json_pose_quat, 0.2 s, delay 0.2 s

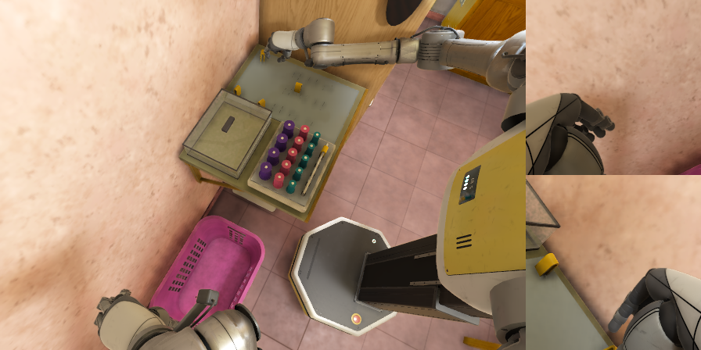R 649 -545 110, 24 -21 -95, 97 14 21, 14, tips 15 29 134, 16 73 136, 7 47 80, -11 43 72. L 579 344 380, 0 0 -100, -100 0 0, 104, tips 9 10 133, 25 -112 135, 6 -113 135, -11 -113 131. Base. Camera 426 245 950, 10 -36 -93, -93 -35 3
{"right": {"position": [0.649, -0.545, 0.110], "rotation": [0.162, 0.655, 0.738, 0.001], "gripper": 0.014, "thumb": [0.015, 0.029, 0.134], "index": [0.016, 0.073, 0.136], "middle": [0.007, 0.047, 0.080], "ring": [-0.011, 0.043, 0.072]}, "left": {"position": [0.579, 0.344, 0.380], "rotation": [0.001, 0.707, -0.707, -0.001], "gripper": 0.104, "thumb": [0.009, 0.010, 0.133], "index": [0.025, -0.112, 0.135], "middle": [0.006, -0.113, 0.135], "ring": [-0.011, -0.113, 0.131]}, "base": [0.000, 0.000, 0.000]}

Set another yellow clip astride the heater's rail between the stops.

{"right": {"position": [0.703, -0.596, 0.071], "rotation": [0.245, 0.626, 0.740, -0.019], "gripper": 0.015, "index": [0.016, 0.073, 0.135], "ring": [-0.011, 0.043, 0.071]}, "left": {"position": [0.580, 0.344, 0.380]}}
